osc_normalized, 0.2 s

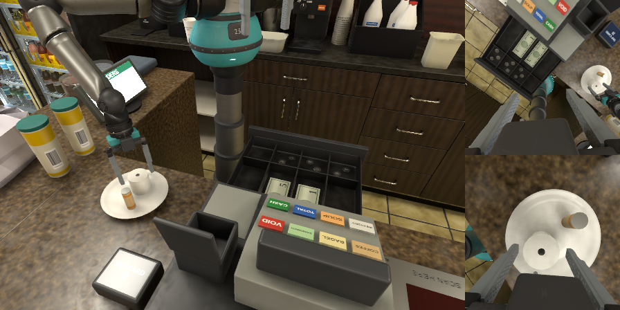R 169 -385 67, 19 2 -98, 17 -98 1, 80. L 333 -64 483, 0 0 -100, 0 -100 0, 80. Camera 831 -370 628, -70 32 -64, 43 90 -1

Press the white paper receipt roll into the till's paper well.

[0.000, -0.001, -0.023, 0.000, 0.000, 0.000, -1.00, 0.000, 0.000, 0.000, 0.000, 0.000, 0.000, -1.00]
